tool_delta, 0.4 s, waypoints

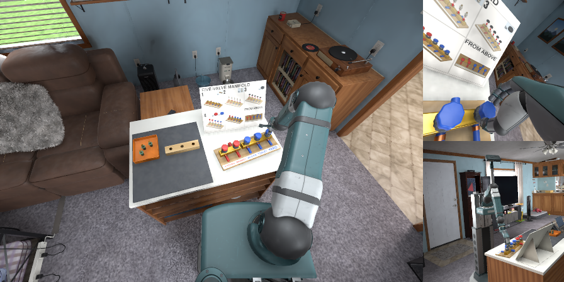R 354 831 634, 0 100 0, 32 0 95, 38, tips 15 21 124, 24 74 125, 6 75 125. Base. Head 0 56. Camera 1746, 0 83 56, 100 0 0

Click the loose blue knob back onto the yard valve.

R484479443500500503513t500492500i500506500m500506500 B500500500 E499500
